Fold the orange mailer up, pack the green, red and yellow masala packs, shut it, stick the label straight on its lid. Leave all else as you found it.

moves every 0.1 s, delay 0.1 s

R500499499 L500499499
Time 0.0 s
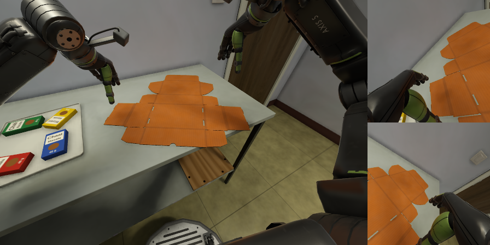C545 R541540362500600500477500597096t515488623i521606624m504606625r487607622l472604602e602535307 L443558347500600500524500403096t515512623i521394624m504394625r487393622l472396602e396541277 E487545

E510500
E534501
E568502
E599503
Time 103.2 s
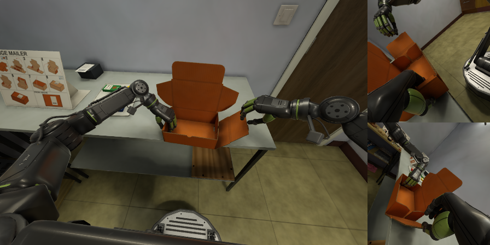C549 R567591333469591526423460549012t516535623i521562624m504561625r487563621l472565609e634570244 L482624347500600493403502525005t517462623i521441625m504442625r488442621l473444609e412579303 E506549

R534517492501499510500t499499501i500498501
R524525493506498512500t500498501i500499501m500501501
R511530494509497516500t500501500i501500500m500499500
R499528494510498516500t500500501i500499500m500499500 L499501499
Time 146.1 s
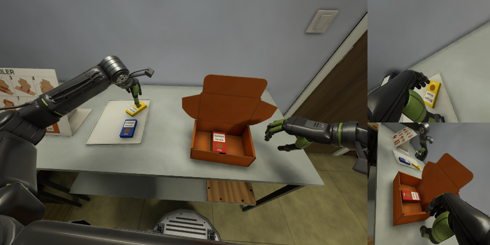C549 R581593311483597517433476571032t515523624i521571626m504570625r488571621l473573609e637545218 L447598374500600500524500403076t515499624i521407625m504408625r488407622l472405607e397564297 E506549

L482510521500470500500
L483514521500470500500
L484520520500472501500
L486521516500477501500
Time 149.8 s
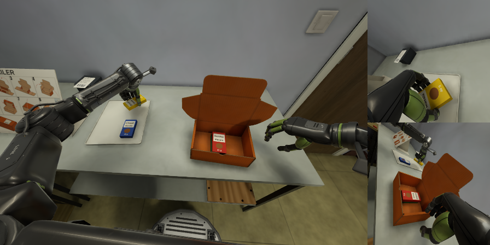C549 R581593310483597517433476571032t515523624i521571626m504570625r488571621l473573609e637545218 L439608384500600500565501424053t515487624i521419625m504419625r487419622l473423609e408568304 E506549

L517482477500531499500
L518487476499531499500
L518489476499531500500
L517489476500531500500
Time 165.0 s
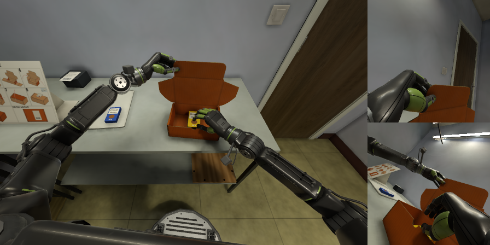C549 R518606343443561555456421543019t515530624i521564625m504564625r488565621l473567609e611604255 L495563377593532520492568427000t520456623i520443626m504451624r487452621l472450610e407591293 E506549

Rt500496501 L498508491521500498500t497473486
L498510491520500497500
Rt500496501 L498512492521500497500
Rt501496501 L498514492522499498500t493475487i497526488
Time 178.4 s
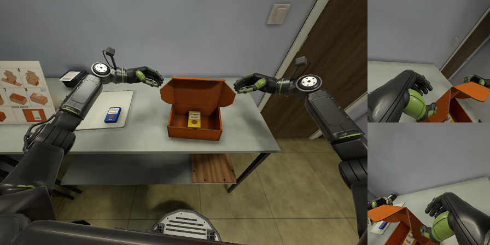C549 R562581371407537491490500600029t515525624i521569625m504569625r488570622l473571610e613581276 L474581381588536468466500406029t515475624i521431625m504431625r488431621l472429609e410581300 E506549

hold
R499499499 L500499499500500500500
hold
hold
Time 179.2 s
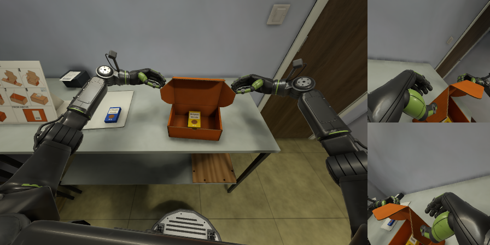C549 R559582372407534484483500598029t515525624i521569625m504569625r488570622l473571610e609581281 L477582380587534464461500408029t515475624i521431625m504431625r488431621l472429609e413581302 E506549

R481498503500495500500 L518498494500503500500
R478498500501497500500 L522498493500502500500
R476498497 L523499491
R476499495 L523499490501500500500
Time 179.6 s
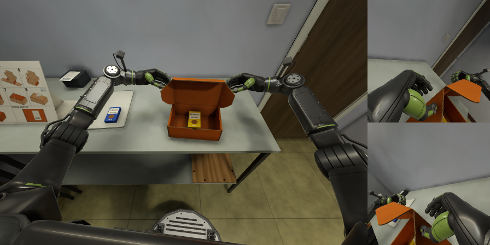C549 R550582372409534479477500597029t514525624i521569625m504569625r488570622l473571610e605581284 L486582378585534461458500409029t515475624i521431625m504431625r488431621l472429609e415582303 E506549

R479500491504500500500 L519500487504500500500
R483502487509500499500 L514501483508500499500
R489504480514500498500t502500500e510514482 L507504478514500498500
R493506475519500498500t502501500e512518475 L502507474519500498500t501499501
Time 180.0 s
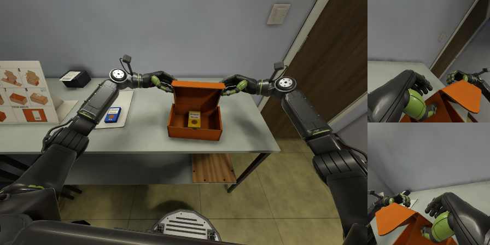C549 R543583369409537482477491597029t514524624i521569625m504569625r488570622l473571610e606584282 L491583373586537464458508410030t514476624i521431625m504431625r488431621l472429609e414586300 E506549

R495510473522500498500e509523472 L500510473522500497500
R496512474523500498500e505526472 L498512474523500497500t501499501i500501500
R497516476523500498500e500527473 L497516476523500497500e493525473
R499519479523500498500e495527475 L497519479523500497500
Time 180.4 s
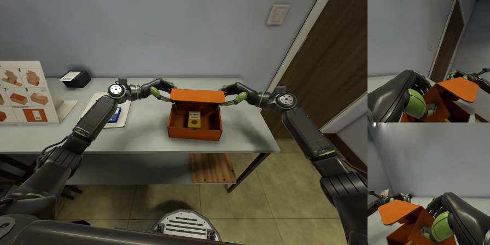C549 R542589358411545497476458587029t515525624i521569625m504569625r488570622l473571610e610596268 L491589362587544479459542419029t515475625i521430626m504431625r488431621l472429609e408598287 E506549

R502518484522498497500 L496520483522500498500t501500500
R505516490520495494500t500493500i500506500m500506500r500506500l500507500 L496520486519500499500t500505500i499497500m500496500r500495500l500495500
R510507499515490489500t500491500i499508500m500507500r500507500l500508500 L496516491513501500500t500509500i499493500m500492500r500492500l500492500
R512497507511485483500t500491500i500507500 L497511494508502501500t500510499i499493499m501492499
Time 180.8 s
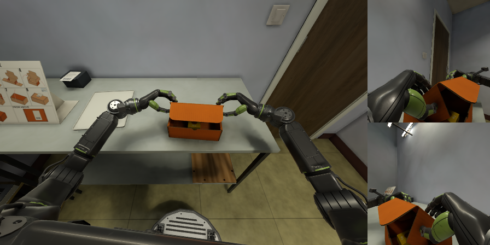C549 R544595354415553503464438570039t516520624i521574625m504574625r488574622l473576610e607601265 L489597357588547491460563434037t516479625i521427626m504426626r488427621l472425609e410607279 E506549

R509491514509483478500t500495500i500503500 L497506497504503502500t500508499i500494499m501494499
R503490518510484473500t499495500i500504500m500505500r500505500l500505500 L497504498501503502500t500505499
R493491520513487469500t499494500i500508500m500508500r500508500l500506500 L498502498500502502500
R485494521516489467500i500507500 L498502498500502503500t500493500i500502500m499501500l500502500
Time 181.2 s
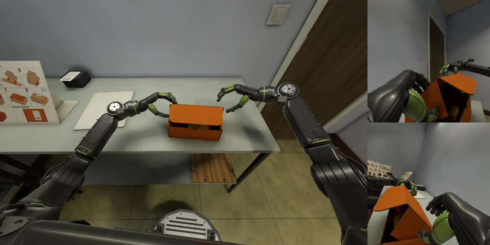C549 R547593360437578496432447550050t516514624i521578625m503578625r488579622l473581610e606590278 L488598356587549490456565438052t515486624i521419625m505420625r488422621l472421609e410607279 E506549

R481497521517489466500l500504499 L498502498t500489499i500505500m499502500
R480498521518490467500 L498502498499501501500m499503500l500502500
R478501520517491470500l500502500
R475505517515492474500e478479519 Lt501496500r500501500l500501500
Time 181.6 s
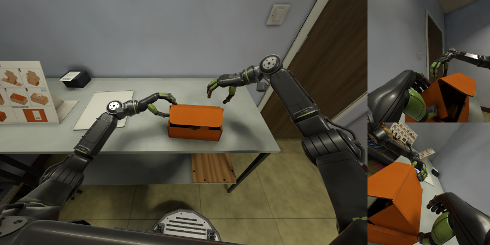C549 R539594371487598515405483525059t515509624i521584625m503584625r488584622l473587609e595573295 L488599355585551488454564439042t515478623i521420625m504420625r488422621l472423609e410606279 E506549

R470512511511495481500 L500500499i500504500
R468516506506497489500 Lm500503500l500501500
R472515503 Lt501497500i500505500l500501500
R481511500 Ll500502500
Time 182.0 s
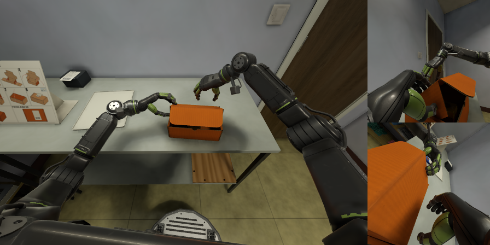C549 R527599376505597525402501518060t515509624i521584625m503584625r488584622l473587609e586570300 L488599355585550488454564438040t515476624i521421625m504420625r488422621l472424609e410606279 E506549

R491506499 L500500499m500504500
Lt500497500i499505500
R501499498501500500500 Lt500499500
Lt500501500i500503499m500502499
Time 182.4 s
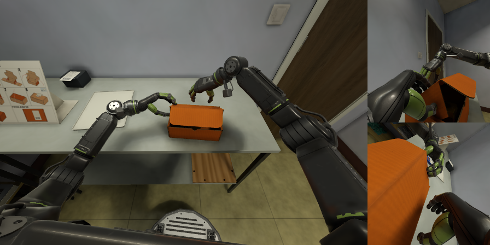C549 R525601376505597525402500518060t515509624i521584625m503584625r488584622l473587609e585571300 L488599355585551488454564438039t515475624i521422626m504421626r488422622l473425609e410606279 E506549

R501499499
Lt500502500i500501499
R500502499499500501500 Lt500502500i500501500m500501500
R500505499 Lt500502500
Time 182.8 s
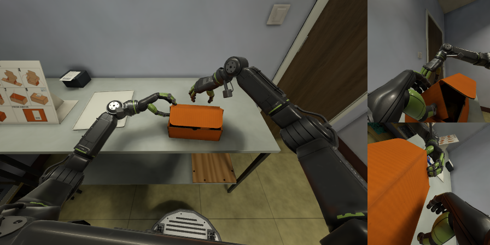C549 R525602376505597525402500518060t515509624i521584625m503584625r488584622l473587609e585572300 L488599355585551488453564438040t515477624i521422625m504422625r488422621l473425609e410606279 E506549

R499510500498500500500 L500499499
R499513500498500500500 L500497498498501501500t501502500i500501500
R499512500498500501500 L500493496494503502500t501504501i500499500m500499500r500498500l500498501
R499508499 L500488494490504503500t500508501i500496500m500497500r500495500l500493501
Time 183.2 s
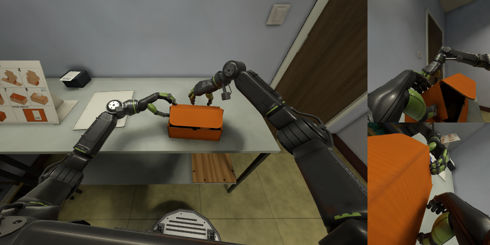C549 R524606376504597523402500518061t514508624i521584625m503584625r488584622l473587609e583573300 L488598355584551484451560437043t515479624i521422625m504421625r488422621l472425609e409605280 E506549

R500507499 L501484492485505505500t500510500i500494500m500495500r500494500l501492500
Rt502503500 L501481491483507506500t500509500m500496500r500495500l501493499
L501480491482507505500m500497500l500494499
L501481491481507505500
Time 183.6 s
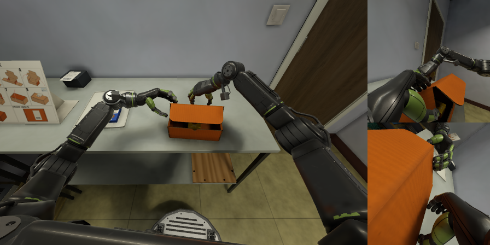C549 R524606377505597523402500519062t514507624i521584625m503584625r488584622l473587609e583573301 L488591351579551467443543430058t515489624i521417625m504416625r488416621l473417609e406599285 E506549

Rt502505501 L501481491482507505500
Rt503505501i501501500 L502482491483505505500t500499500i500501500l500502500
Rt503506501 L506486492486500503500t500493500i500504500m500502500e495487506
L511490493490495501500t500491499
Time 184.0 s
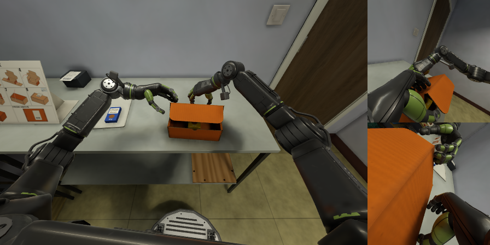C549 R524606377505597522402501519062t514507624i521584625m503584625r488584622l473587609e582573301 L488584347572545448435519426059t515490624i521417625m504415625r487414621l473415609e405591291 E506549

Ri500501500 L515496495495489499500i500504500
Rt503507500 L517502496499484498500t500502500i500499500m500502500r500504500
Ri500501500 L514506498505486496500r500504500
L510508500510490496500i500498500r500504500
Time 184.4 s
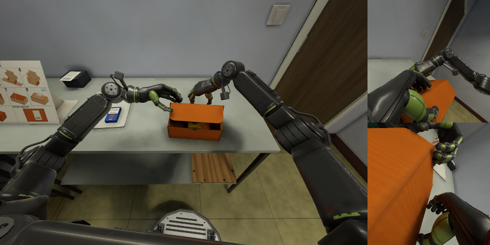C549 R524606377505597522402501519061t514508624i521584625m503584625r488584622l473587609e582573301 L494583346582541459450516415050t515484624i521420625m504417625r488416621l473416609e401590287 E506549

Rt503507500 L506510501513493497500r500503500
L503510501516495497500t500498500i500504500m500504500r500501500l499504500
Rt504508500 L501509502518498497500t500492499m500502499r500501500
L500509502518499498500l500505500
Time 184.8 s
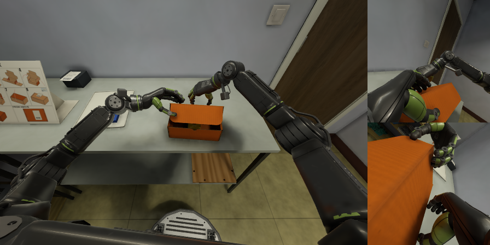C549 R524606377505597522402501519061t514508624i521585625m503584625r488584622l473587609e582573301 L496587347587544477459540418050t516486624i521421625m504421625r488419621l472419609e401598281 E506549

L500508502518499498500t499490499i500504500m500502500l500504500
L500506503518500498500t499491499i500504500m500503500r500501500
Rt504508501 L500504503518500498500t499491499i500505500
L501504503517500499500t499491499i499505500m500504500r500501500l500503500
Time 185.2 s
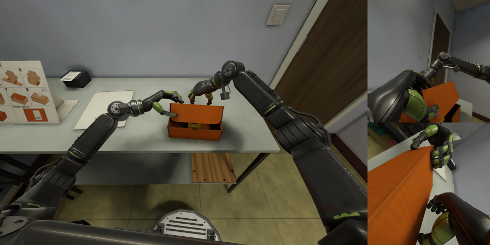C549 R524606377505597523402501519061t514508624i521585625m503584625r488584622l473587609e582573301 L496590348588545488460559429042t517480624i521424625m504422625r488419621l472423609e405604278 E506549

Rt504509501 L501503503512500499500t498490499i499506499m500504500r500501500l500504500
L501503503508500499500t498490499i499507499m500504500
Rt505509500 Lt498489498i500508499m500504500r500502500l500503500
Rt502505500i500498500m501499500 Lt499488497i500509498m500504499l500503500
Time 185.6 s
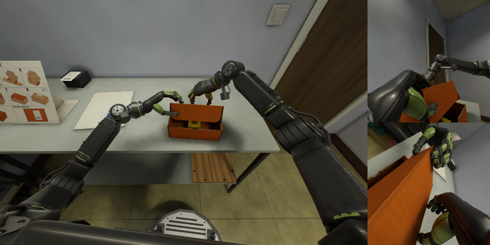C549 R524606377505597523402501519061t514509625i521585625m503584625r488584622l473587609e582573301 L496591350589545496462570440034t518475624i521425625m504426625r488421621l473427609e410609276 E506549

Rt501508500i500495500m501498500 Lt498492498i500508499
Rt501513499i500493500m500497500 Lt498496499i499506499m500502499
Rt502512499 Lt497500500i499504500m500501500
Rt502510500i500497500m500499500 L500502501501500501500t497502500i499503500
